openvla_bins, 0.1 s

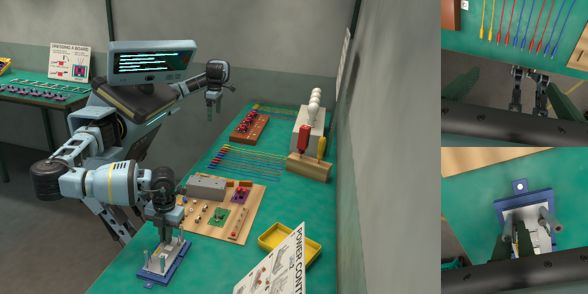R -171 287 1003, -4 90 43, 95 17 -27, 11. L -31 -155 1527, -3 90 43, -31 40 -86, 110. Base. Camera 732, 4 -90 -43

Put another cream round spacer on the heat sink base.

128 128 128 128 128 128 48 128 128 128 128 128 128 255 128 128 128
